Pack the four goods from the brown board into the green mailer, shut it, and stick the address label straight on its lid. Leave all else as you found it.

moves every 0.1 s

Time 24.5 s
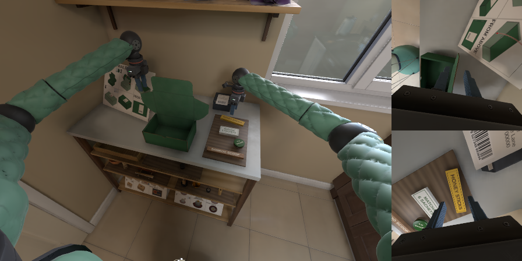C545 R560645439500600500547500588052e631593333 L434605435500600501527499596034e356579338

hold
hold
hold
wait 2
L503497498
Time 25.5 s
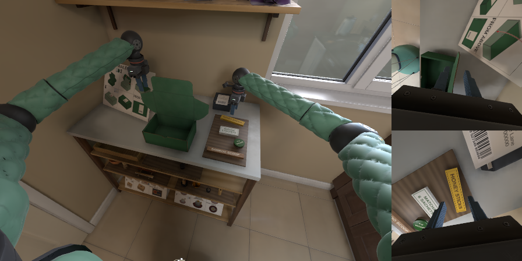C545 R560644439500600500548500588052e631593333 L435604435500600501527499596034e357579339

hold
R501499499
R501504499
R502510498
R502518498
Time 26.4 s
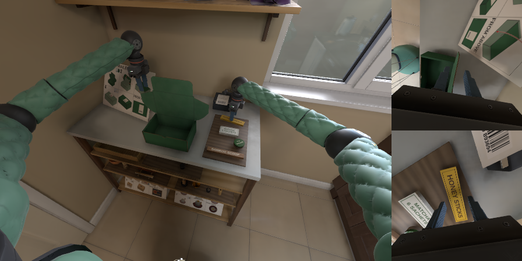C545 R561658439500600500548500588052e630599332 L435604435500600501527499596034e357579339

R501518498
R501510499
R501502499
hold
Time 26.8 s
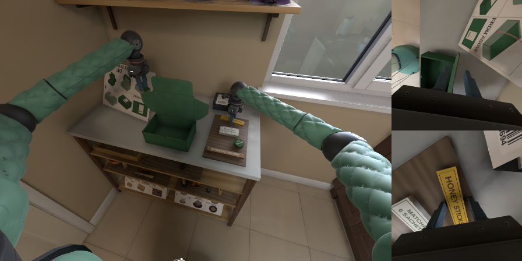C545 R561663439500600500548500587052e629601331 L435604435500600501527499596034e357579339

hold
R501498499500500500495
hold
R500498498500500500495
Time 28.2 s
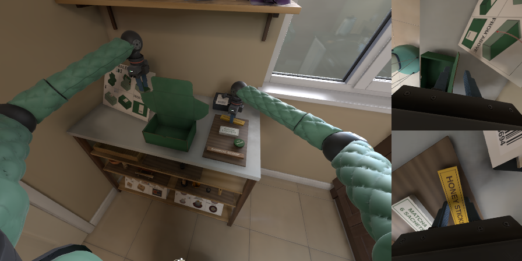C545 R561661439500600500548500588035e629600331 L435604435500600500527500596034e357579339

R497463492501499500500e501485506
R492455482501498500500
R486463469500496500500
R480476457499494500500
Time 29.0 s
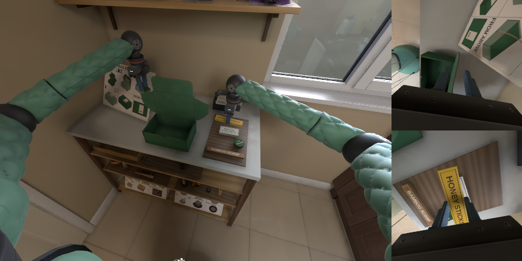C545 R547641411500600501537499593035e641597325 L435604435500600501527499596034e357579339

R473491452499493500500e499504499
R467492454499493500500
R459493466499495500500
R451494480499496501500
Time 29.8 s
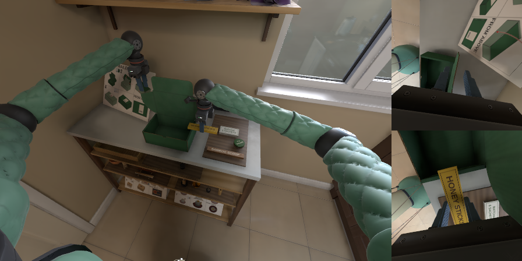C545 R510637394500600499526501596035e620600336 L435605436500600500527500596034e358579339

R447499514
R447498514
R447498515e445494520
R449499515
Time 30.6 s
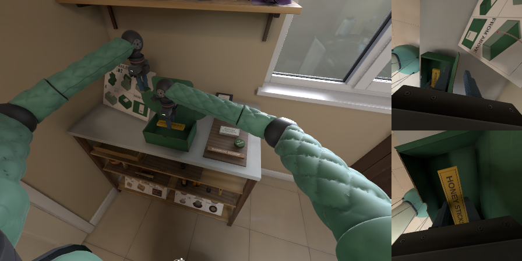C545 R470645406500600499526501596035e582601348 L436604435500600501527499596034e359579339

R502540499
R502536499
R501528499
R500519498e492506498
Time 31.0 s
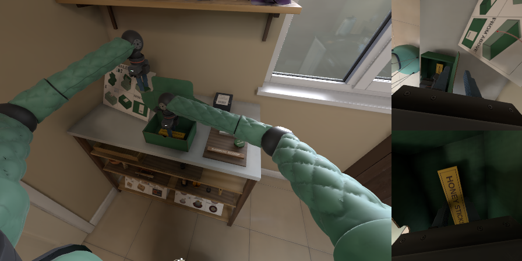C545 R470661406500600499526501596035e581608344 L436604435500600501527499596034e358579339

R501510498
hold
R501498499
hold
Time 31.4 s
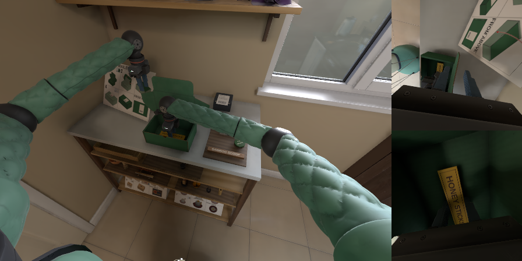C545 R470664406500600500526500596035e581609344 L436604435500600501527499596034e358579339

R501498499500500500517
hold
hold
hold
R500497499
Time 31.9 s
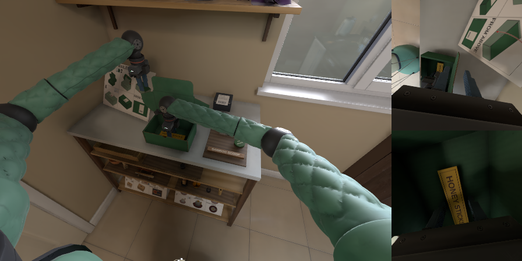C545 R470664406500600500526500596052e581609344 L436604435500600501527499596034e358579339

R500488499
R501476499
R501462499
R502453498
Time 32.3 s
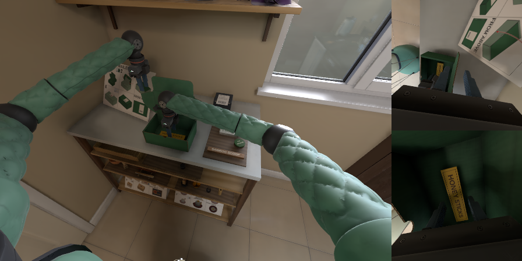C545 R470655406500600500526500596052e582605346 L436604435500600501527499596034e358579339

R509450495
R518455492
R532470488e527490499
R546487484e539497493
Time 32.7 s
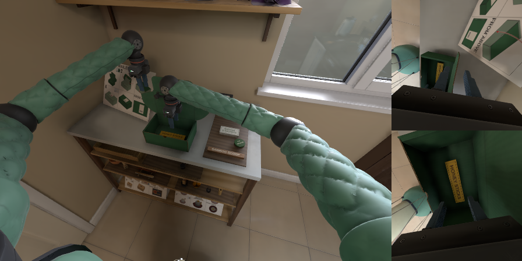C545 R478637403500600500526500597052e591598347 L436604435500600501527499596034e359579339

R552497482
R552499481
R551500480
R550499481
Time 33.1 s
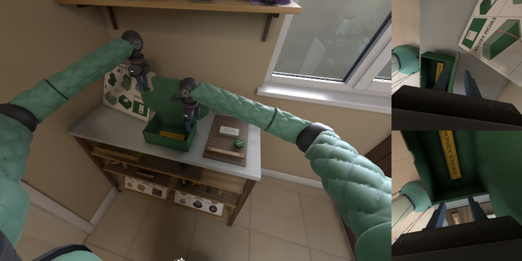C545 R499637395500600500526500597052e612600340 L435604435500600501527499596034e358579339

R551500481
R551501481
R550504480
R549507479e540500474
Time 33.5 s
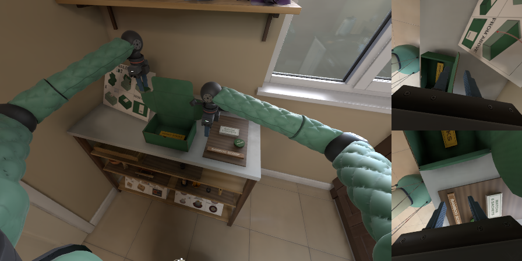C545 R521637388500600500526500596052e632601329 L435604435500600501527499596034e358579339

R547512478500501500500
R545515478
R536514481
R526511486
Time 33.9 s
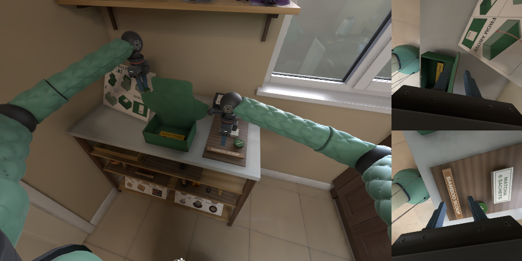C545 R539644379500600500527500596052e648602317 L435604436500600501527499596034e357579339

R514506492
R505501497
hold
hold
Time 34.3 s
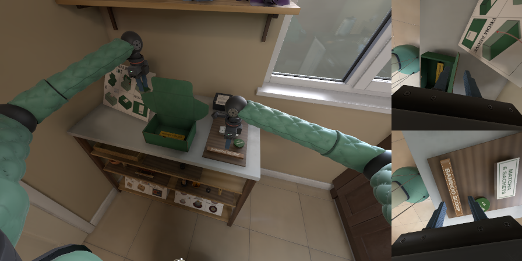C545 R543646378500600500527500596052e651603314 L435605436500600500527499596034e357580339

R500505497500500500495
R499513496
R499521495
R499525495500500500495
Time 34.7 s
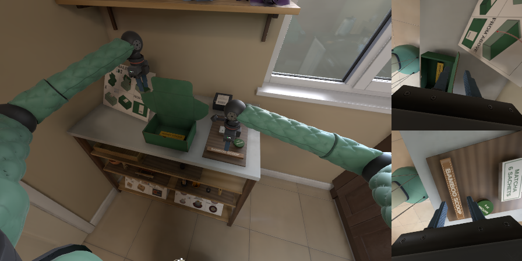C545 R542651377500600500527500596047e651605313 L435605436500600501527499596034e357580339

R499523496500500500495
R499518498
R500517499
R501515499
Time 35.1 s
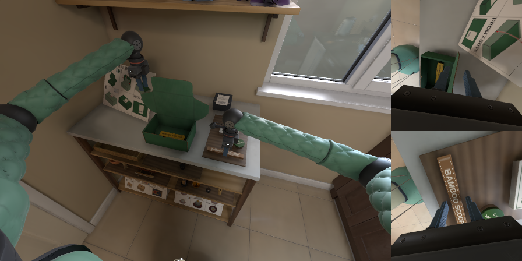C545 R542661376500600500527500596042e650610311 L435605436500600501527499596034e357580339

R501508498
hold
R501499499
hold
R500499499500500500495
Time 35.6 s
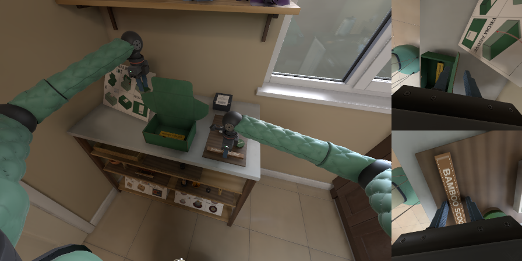C545 R542663376500600500527500596042e650611310 L435605436500600501527499596034e357580339

hold
hold
R501499499501500500495
hold
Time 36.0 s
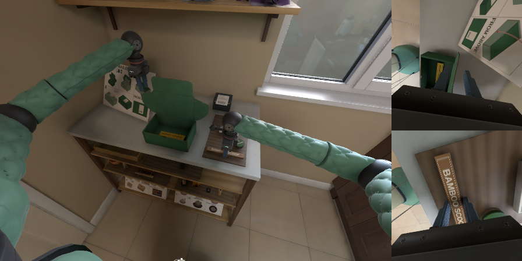C545 R542664376500600500527500596032e650611310 L435605436500600501527499596034e357580339

R501498498500500500495
hold
R501499499500500500495
hold
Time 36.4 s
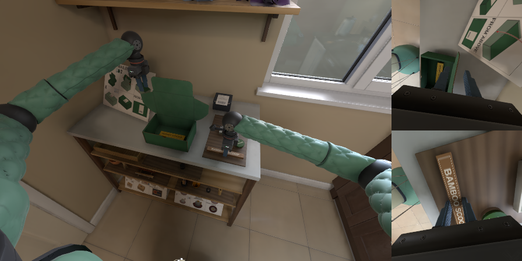C545 R542663376500600500527500596025e650611310 L435605436500600501527499596034e357580339

hold
R501497499500500500495
R500487499
R499475499
R494461500e496484515
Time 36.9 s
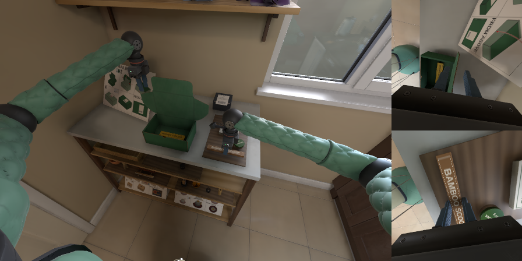C545 R542658376500600500527500596025e650609311 L435605436500600500527500596034e357580339

R487452502
R474457506
R462466508
R454478510
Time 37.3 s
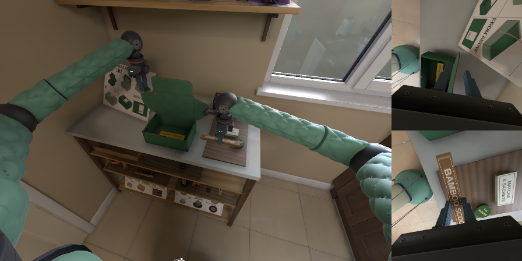C545 R531641379500600500527500596025e642602322 L435604436500600501527499596034e357579340

R450485512500499500500
R449491512
R449495512
R449498512
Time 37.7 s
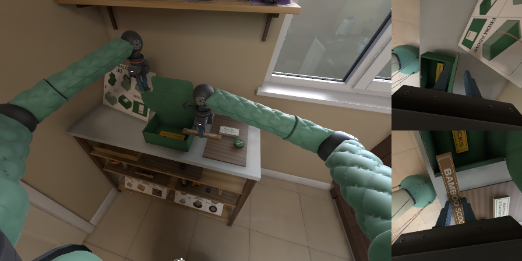C545 R508637384501600499526500596025e622602334 L435604435500600500527500596034e358579339

R448498513
R447498513e447497522
R448498513e448496519
R448499513e446497517
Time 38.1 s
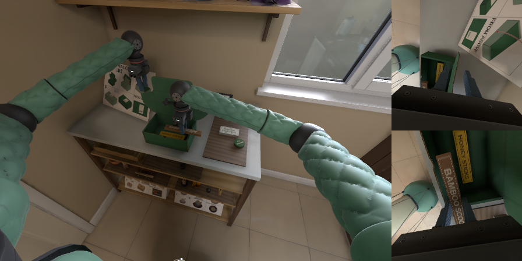C545 R485637390501600499526500596025e601601344 L435604435500600501527499596034e358579339

R450502512e447497514
R459513509
R473526506
R488537503
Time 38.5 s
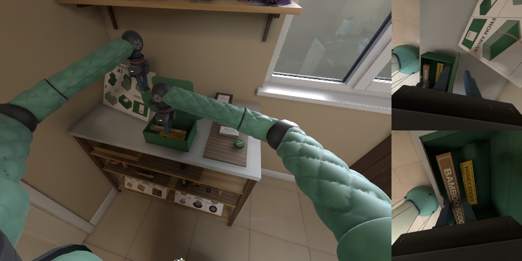C545 R468643394501600499526500597025e584602347 L436604435500600501527499596034e359579339

R498542500
R502537499
R502528499
R501521498
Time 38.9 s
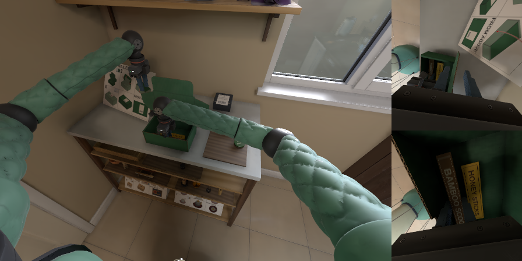C545 R467660395500600500526500597025e582610344 L436604435500600501527499596034e358579339

R500514499
R501508501
R502503503
R504500508
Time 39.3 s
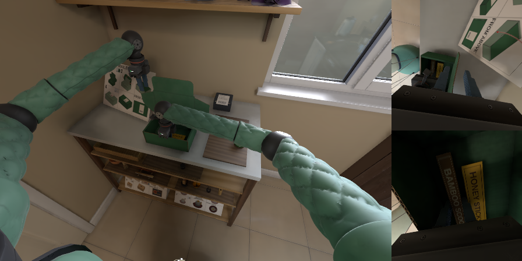C545 R467664396500600500526500597025e582612343 L436604435500600501527499596034e358579339

R505499513
R506499516
R505498515
R504498508
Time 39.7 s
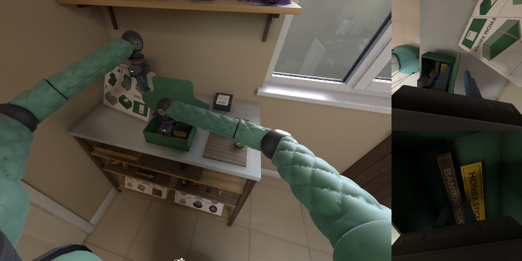C545 R469664403500600500526500597025e581610344 L436604435500600501527499596034e358579339

hold
R501498499
hold
R501498499500500500510
R501499499500500500508
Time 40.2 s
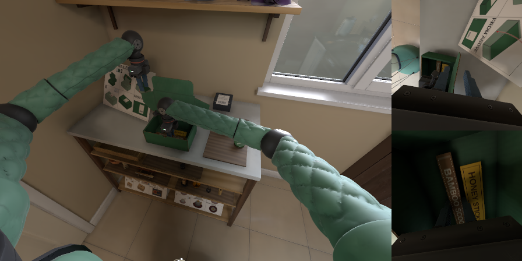C545 R469664403500600500526500597025e581610344 L436604435500600501527499596034e358579339

hold
hold
R500496498
R500487498
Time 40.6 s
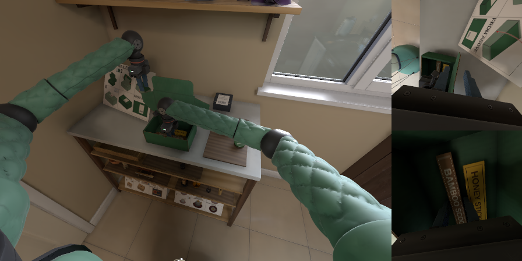C545 R469664403500600500526500597033e581610344 L436604435500600501527499596034e358579339

R501475499e496488506
R501462499e497481509
R502451499
R508450496
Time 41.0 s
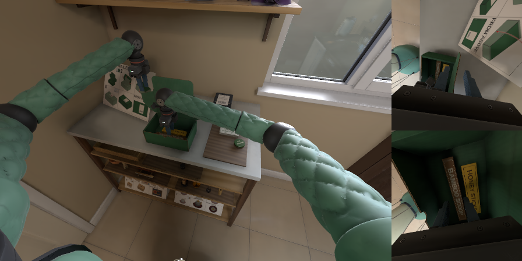C545 R469649403500600500526500597033e582603347 L436604435500600501527499596034e358579339

R517457493
R531472489
R544488486
R550498484
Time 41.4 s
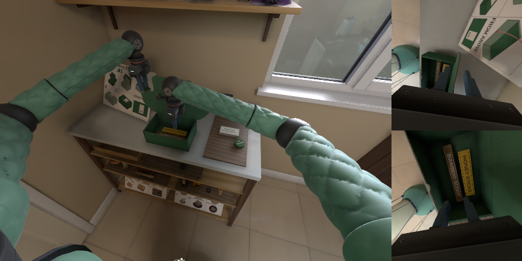C545 R481637399500600500526500597033e595600346 L436604435500600501527499596034e359579339

R552499484e544503486
R550498484e542501485
R550498484e542501483
R550498484
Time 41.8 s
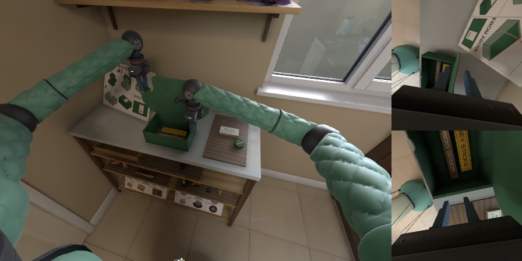C545 R503637393500600500526500596033e616600338 L435604435500600501527499596034e358579339

R550499484
R551500486
R552501491
R550503502
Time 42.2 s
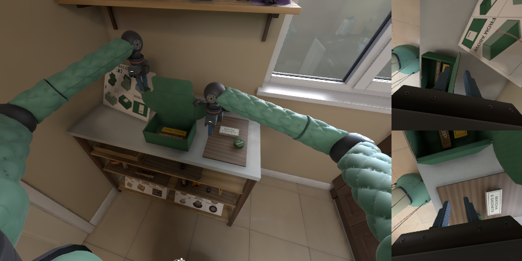C545 R525637388500600500526500597033e635600328 L435604435500600501527499596034e358579339

R546505513
R540508525
R535511535
R529511540e498495504
